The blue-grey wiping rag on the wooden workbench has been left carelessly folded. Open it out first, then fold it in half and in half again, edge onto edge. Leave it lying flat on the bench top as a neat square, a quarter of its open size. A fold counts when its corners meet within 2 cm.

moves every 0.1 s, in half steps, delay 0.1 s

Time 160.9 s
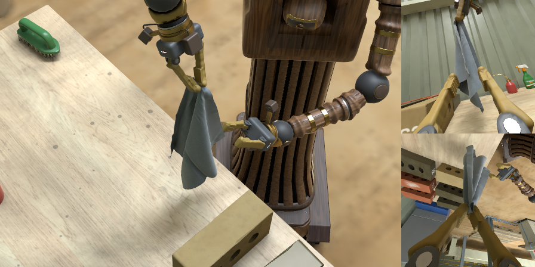C555 R499749456531591471568500573002e472714551 L519815473436438454442500581040e621838536

hold
hold
hold
hold
hold
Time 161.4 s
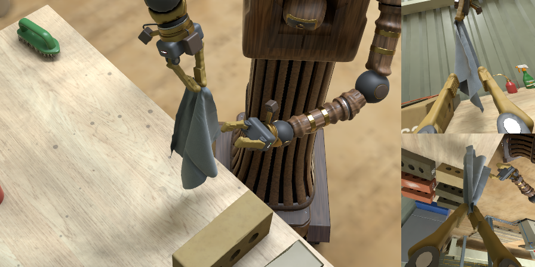C555 R499749456531591471568500573002e472714551 L519815473436438454442500581040e621838536

hold
hold
hold
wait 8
L487488499500500500496
L473480490500500500492
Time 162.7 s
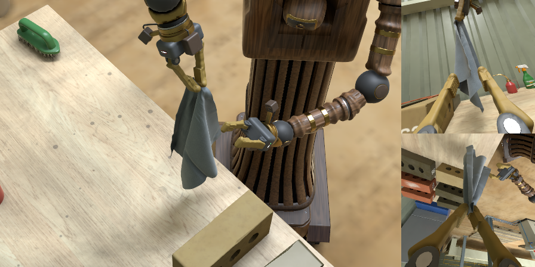C555 R499749456531591471568500573002e472714551 L519815473436438454442500581040e621838536

L460468481
L455466478500500500489
L457466478
L464470482
L475476487
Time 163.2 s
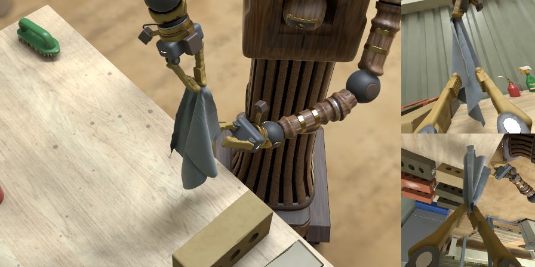C555 R499749456531591471568500573002e472714551 L510809468436438455442500582029e611832532

L485482493501500498485
hold
L498494503499498497480
L500496504
L500496504500500500500
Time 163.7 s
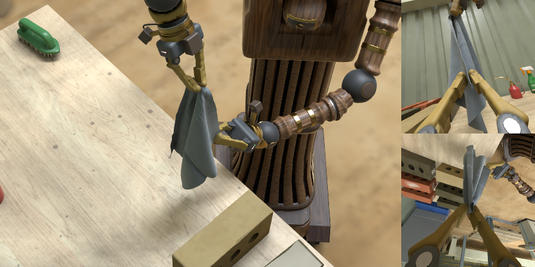C555 R499749456531591471568500573002e472714551 L508807466436438454442501581001e609830531

hold
L501498506500500500500
hold
hold
hold
hold
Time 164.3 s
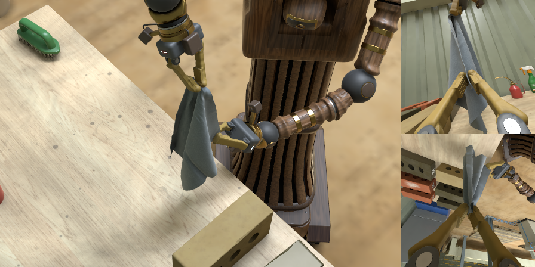C555 R499749456531591471568500573002e472714551 L508807466436438454441501581001e609830531

hold
L504498505
hold
hold
hold
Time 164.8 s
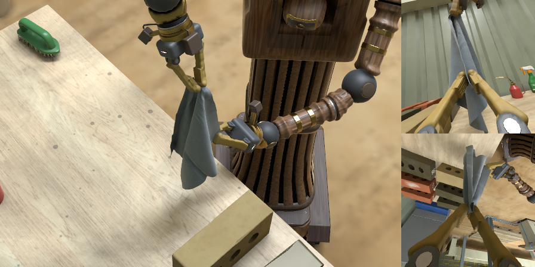C555 R499749456531591471568500573002e472714551 L508807466436438454441501581001e610830531

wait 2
L501496506e492468469
Le497452453
Le499440442
L502498504e495436445
Le490436449
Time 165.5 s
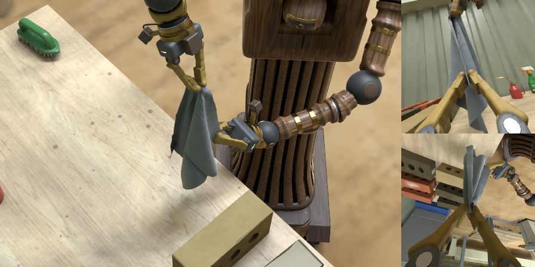C555 R499749456531591471568500573002e472714551 L508806466436438454442501581001e612824524

Le484434454
Le479432458
Le473430464
Le467432470
Le461430475
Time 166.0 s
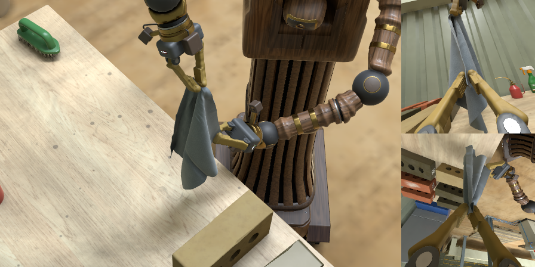C555 R499749456531591471568500573002e472714551 L508807466436438455442501581001e611811515

Le457434482
Le450438489
R499500502498496503500 L503496502501500498500e461446494
R496502495493490507500 L506490499504500493500e482454491
R494506484490482512500 L509484496510500488500
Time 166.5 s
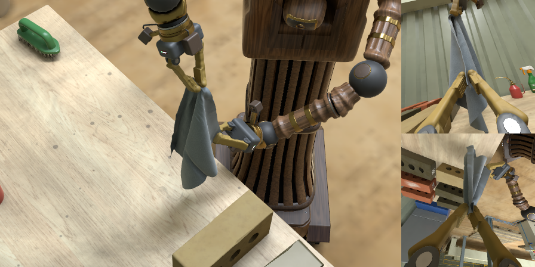C555 R499749455530591471567502575002e472714550 L509806466435439454442501581001e605796510

R490508475485476516500 L515478495514498483500
R487512468482470521500 L518476495517500477500
R485512464479466525500 L519472493516500475500
R486512463479466525500 L519472493516502475500e537432479
R486512463479466525500 L520470494518500476500
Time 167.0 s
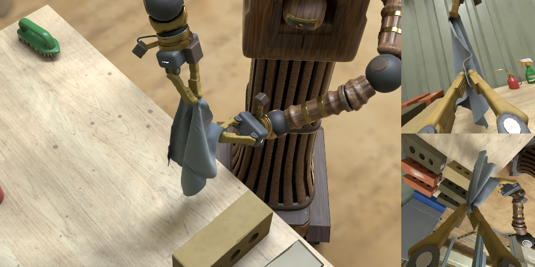C555 R496752448524591465548520586002e474716546 L512802464427456448441501581001e614783504

R485512464478466524500 L520472494518500476500
R485514464478464524500 L520472494518500476500
R485514464478464524500 L519470493518500476500
R487518465479464525500 L519470493518500476500
R488518466479466525500 L517472492518502476500
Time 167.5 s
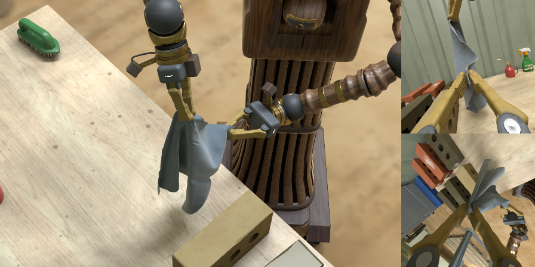C555 R493755438519588457519539590002e475719541 L516796461421476443441501581001e623767502

R487520468479466525500 L519472493518502476500
R489520469479466525500 L519472493518500476500
R489526469480468528500 L519472493519500474500
R491528470483470530500 L517474492519500474500
R491532470486470534500 L518472490519500474500
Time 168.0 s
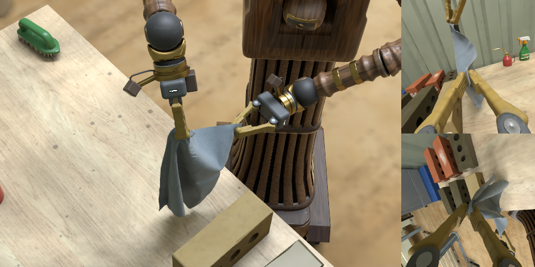C555 R491760430514585449489552585002e475722538 L520791459419499442442500581001e628750505

R493534470486472536500 L518474490519498474500
R493536470488472537500 L518472490519498474500
R494538472487472539500 L516474489519498474500
R496540473487472539500 L516474489519498474500
R496542473488474537500 L516474489519498474500
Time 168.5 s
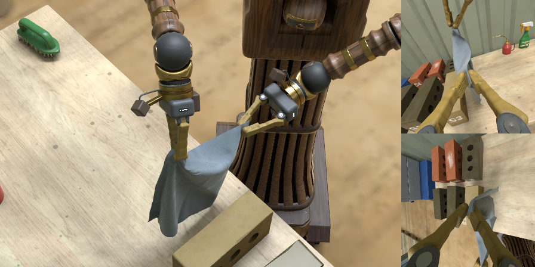C555 R489768422503582443458552574002e477725534 L524786455421522442441500581001e627732513

R496542473488474537500 L518474490518498476500
R497542475488474537500 L518476490518498476500
R496542476488472537500 L518476487518498476500
R497542475488472537500e526554448 L518476487519498474500
R497542475488472537500 L518476487519498474500
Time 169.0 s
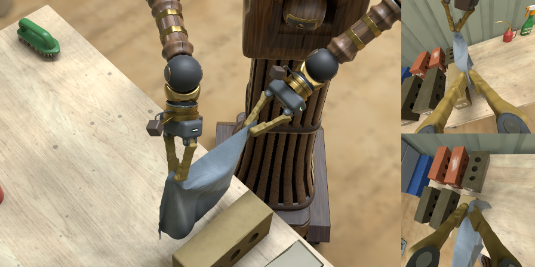C555 R489777415493577436432543559002e480727530 L528782452428543446440500580001e622719523

R497542475489474536500 L516476489518498476500
R499534480489478531500 L515478491516498479500
R499524487491482525500 L512482496511498483500
R499512497 L507488500506500490500
R501504503
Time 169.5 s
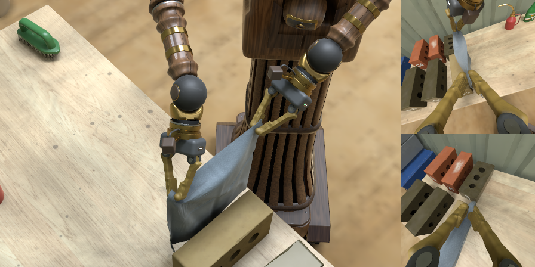C555 R488784410488571430416530545002e482730527 L530778449436558450439500579001e615714530

hold
hold
hold
hold
hold
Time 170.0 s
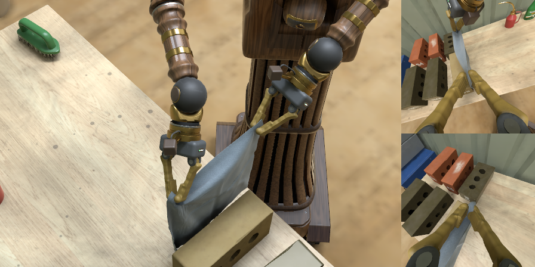C555 R488784410488570430416530545002e482731527 L530778449436559451439500580001e615714530

hold
hold
hold
hold
hold
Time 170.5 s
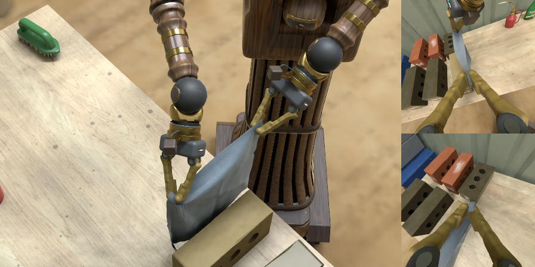C555 R488784410488570430416530545002e482731527 L530778449436559451439500580001e615714530

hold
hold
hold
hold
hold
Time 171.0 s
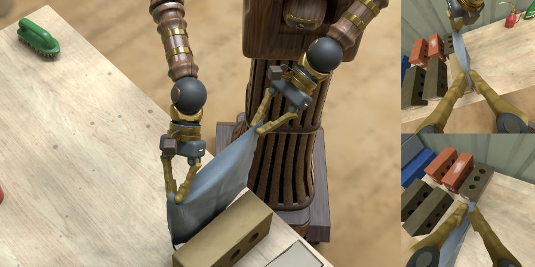C555 R488784410488570430416530545002e482731527 L530778449436559451439500580001e615714530

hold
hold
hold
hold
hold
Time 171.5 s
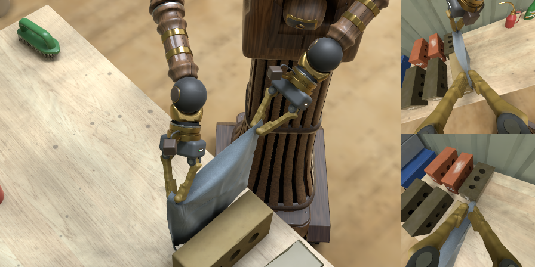C555 R488784410488570430416530545002e482731527 L530778449436559451439500580001e615714530

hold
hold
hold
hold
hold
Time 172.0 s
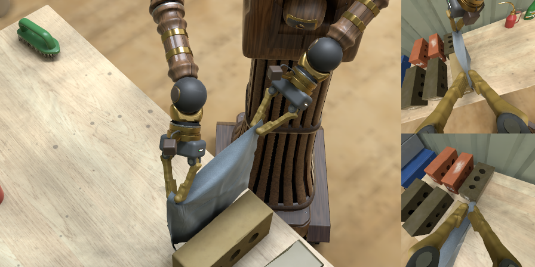C555 R488784410488570430416530545002e482731527 L530778449436559451439500580001e615714530

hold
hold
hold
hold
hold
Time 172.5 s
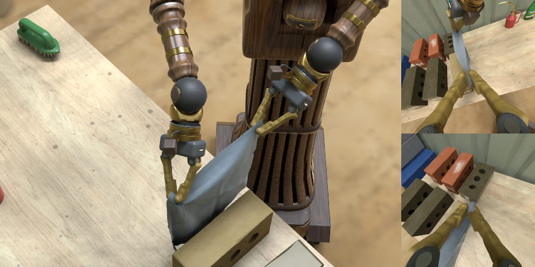C555 R488784410488570430416530545002e482731527 L530778449436559451439500580001e615714530

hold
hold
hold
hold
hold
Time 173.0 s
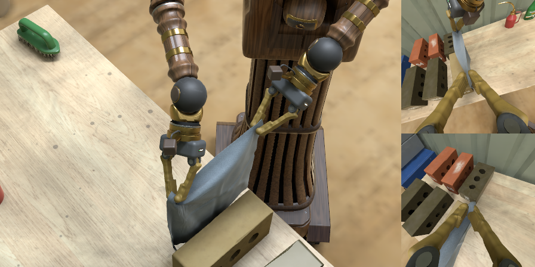C555 R488784410488570430416530545002e482731527 L530778449436559451439500580001e615714530

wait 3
Le500530467
Le507534464
L501498506e511536460
Le513538458
Le516540456
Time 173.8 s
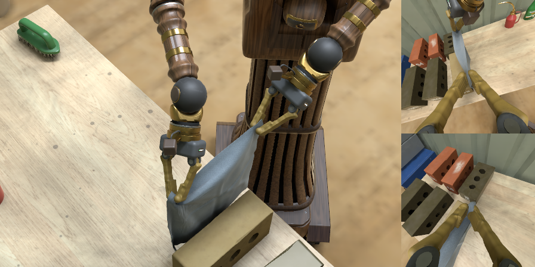C555 R488785410488570430416530545002e482731527 L531778449436559451439500580001e617714529

Le517542454
L498498506e520546451
L497496508e522548450
Le526550448
L499498509e528556445
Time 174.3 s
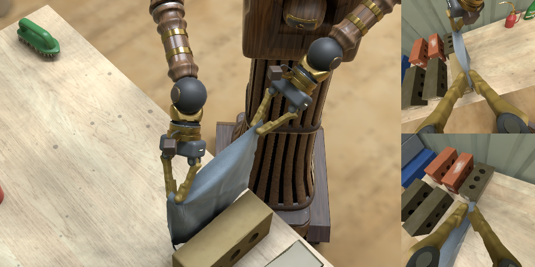C555 R488784410488570430416530545002e482731527 L530778449436559451439500580001e621716526

L498498511e533562441
Le538570437
L499498509e543582430
Le545594426
R502500508 L501500506e542602427
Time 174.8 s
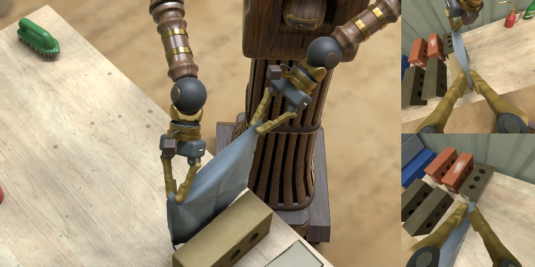C555 R488784410488570430416530545002e482731527 L530778450436559451439500580001e628723519

R497514508 L500512507496504500500e525588442
R492530509501498503500 L495528511492506497500e506570457
R484548514 L488548519489510495500
R475560520500498504500 L480562528487514494500
R465572532505498508500 L470576543487518494500e470550473
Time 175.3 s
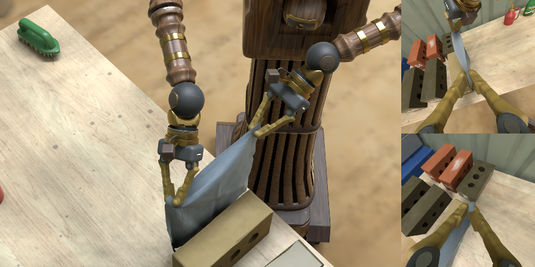C555 R485792411488571430415529544002e480732526 L529785451435558452443505582001e631731513

R456578546510498511500 L460584555485520493500e467562470
R451580559514498511500 L450588568487522491500e462572466
R449578565516498512500 L448588571487524491500e458574469
R449576565516498512500 L446588573488524492500
R449576565517498514500 L446586570487524494500
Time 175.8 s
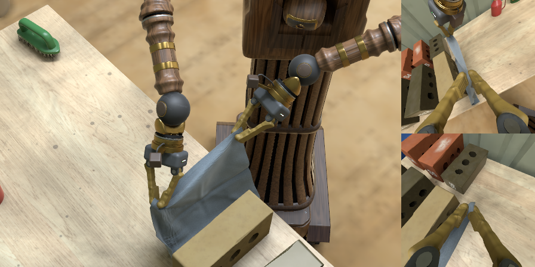C555 R475808420484576437413519545002e475733528 L518802462431557456457516589001e625742508

R449576565517498514500e483548482 L446584570485522493500
R448578566517498514500e483550482 L446584570485524493500
R446576565517498514500e484552480 L446584570485524493500
R448576566519498515500e487552480 L444584569485524493500
R450574563520498513500 L445584567485524493500
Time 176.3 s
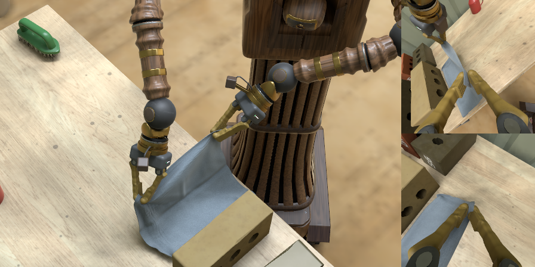C555 R464825433477581446411505545002e471737530 L507819475426556463474527593001e617758505

R450574563523498512500 L445584567485524493500
R449574565526498512500 L447584568484524495500
R450572563526498512500e499552476 L447582568484524495500e446582513
R452572564526498512500e493566474 L449582569483524494500e451596516
R451570561523498512500 L447580568483524494500e460604522
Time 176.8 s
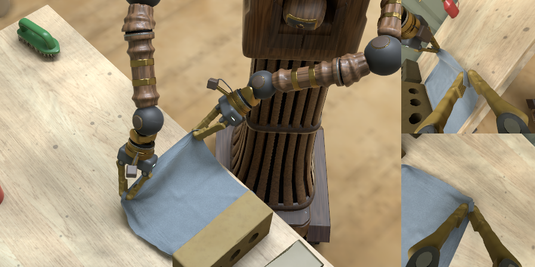C555 R453841445471588461410490543002e467742529 L495836488423556470491538592001e606774506

R453564558522498510500 L452574564484522495500e461598525
R458554554521496508500 L456562557488518497500e468584527
R465540547518496505500 L465546547489514498500e474570526
R471532541518496502500 L472534539493512500500e480558523
R477522533514498500500 L480526532494510501500e484542518
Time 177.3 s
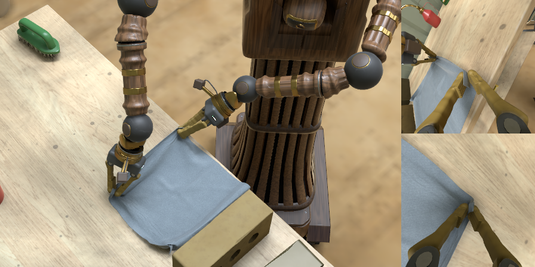C555 R444852454468591474410480538002e463749529 L485849498421555475504547588001e600792511

R483516527510498499500 L486520526e486528515
R489510521 L493512519497504501500e489514510
Le492504505
hold
hold
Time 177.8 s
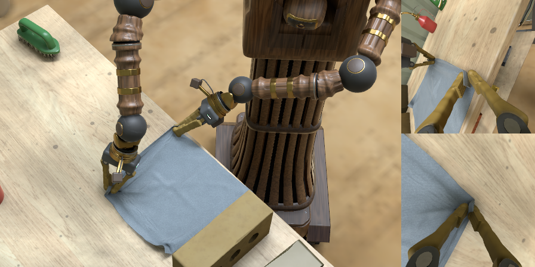C555 R443853457470592477409479537002e461751530 L483851501419554476506548587001e599797513

hold
hold
L501502503
hold
hold
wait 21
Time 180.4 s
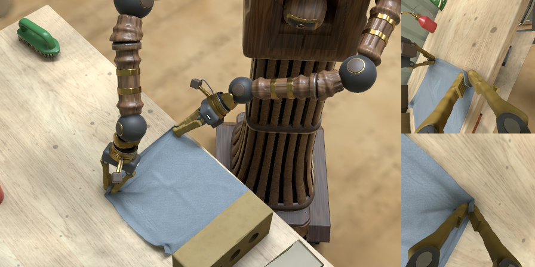C555 R443853457470592477409479537002e461751530 L483851501419554476506548587001e599797513

hold
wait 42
R496504510502502501510 L501500506498502499510
R496500510502502501532 L501498506497502498522
R497496508 L501494506499500497500
R501494506502500501536 L500494507501500498514
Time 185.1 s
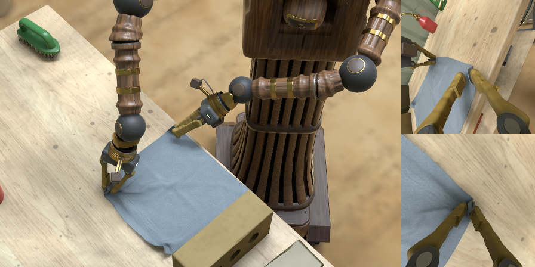C555 R442852457469593478410479537025e461750531 L483850500420554475507550587021e599796513

R501498506 L501498513
R498498506500500500500 L506498513
R496484507 L519492519
R494466506499500502500 L530486527503498499500
R501456498498502503500 L535480523506492499500
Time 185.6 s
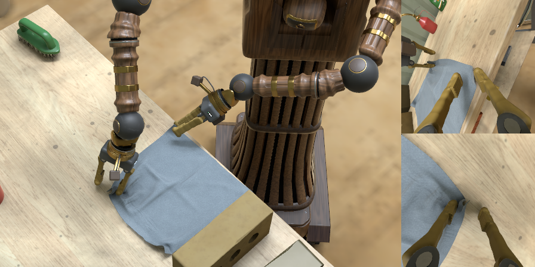C555 R441850457470593478409480537045e460749532 L485849503420555476507548587025e601795512

R511452490493506503493 L534476510511484498500
R522454481490512501500 L537470495517476496500
R526452474486518500494 L539464484522470495500
R529454469486520500500 L541464476525466495500
R530456467484520499500 L540466471528464494500
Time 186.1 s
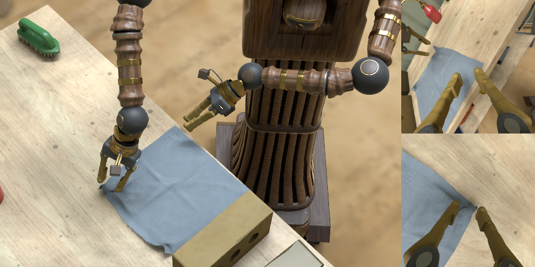C555 R445841452468591474413482546035e464743531 L493842501426559470492537592025e606792509

R529464466484520499500 L537474464528462494500e515484491
R527470465484520499496 L533478459528462494500e512488493
R527476465484520499500 L531484456528462494500
R528478463484520499500 L531486451528464494500
R526478462484520499500 L530486450528464494500
